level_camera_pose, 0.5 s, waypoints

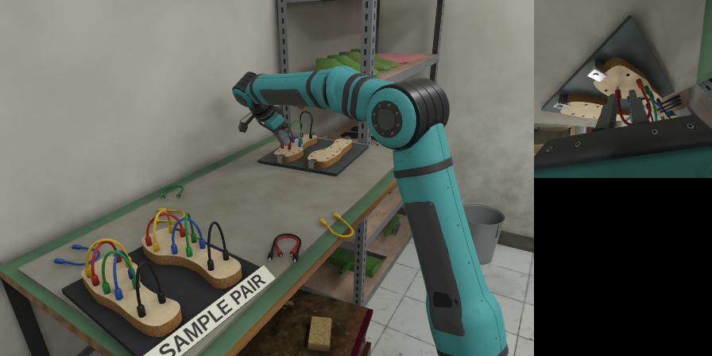R 29 407 1257, 42 84 34, -50 -10 86, 22. Camera 490, -2 39 92, 100 6 0
R507602564542584534450490586022

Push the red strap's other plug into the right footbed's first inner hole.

R512605564535587534451486586022
